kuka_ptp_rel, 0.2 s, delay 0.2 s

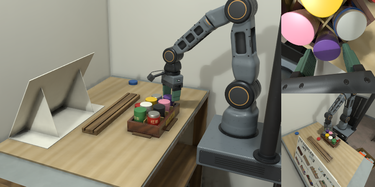R joints 9 1 133 1 45 117, 367 -46 900, 1 2 -100, 79 -61 0, 61. Torso joints 422. Base. Camera -54 1205 1444, 39 -84 -38, -91 -41 0

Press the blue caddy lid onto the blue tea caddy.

PTP_REL {A1 -0.01, A2 -1.25, A3 -0.48, A4 -0.03, A5 1.68, A6 0.06}
GRIP(57.6)
